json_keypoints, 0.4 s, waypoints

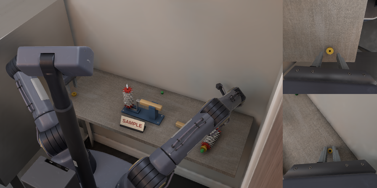R 679 -280 17, 25 43 -87, 86 -51 0, 16. L 479 481 54, 0 0 -100, -100 8 0, 45. Base. Camera -430 -478 1192, 63 36 -69, 46 -89 -4
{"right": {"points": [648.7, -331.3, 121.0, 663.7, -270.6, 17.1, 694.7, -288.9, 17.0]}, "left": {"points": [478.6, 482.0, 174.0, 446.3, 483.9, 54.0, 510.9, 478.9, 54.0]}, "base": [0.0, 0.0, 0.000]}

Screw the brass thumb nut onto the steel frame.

{"right": {"points": [618.5, -227.6, 228.4, 628.1, -170.1, 123.0, 647.5, -176.6, 123.2]}, "left": {"points": [478.5, 482.4, 173.9, 446.2, 484.2, 53.9, 510.8, 479.2, 53.9]}, "base": [0.0, -0.1, 0.000]}
